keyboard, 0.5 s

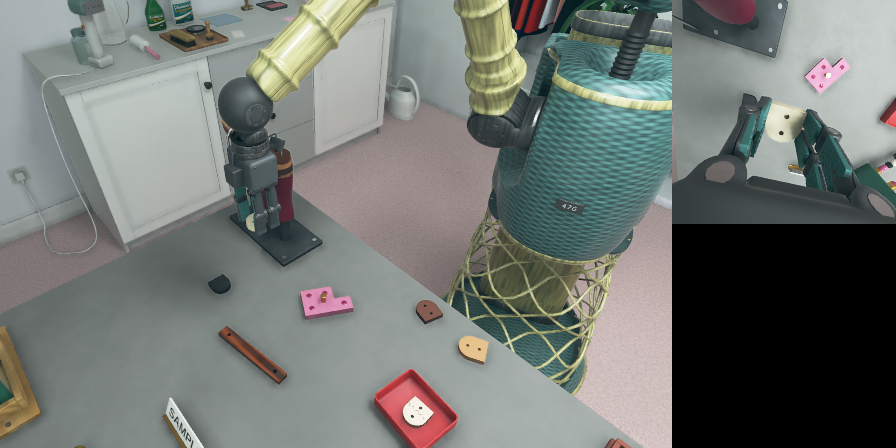R -144 562 674, -1 100 0, 66 1 -75, 43. Camera 804, 1 65 76, 100 -1 0

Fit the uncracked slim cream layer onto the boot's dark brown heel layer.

> d3 r45 w28 q20 x9
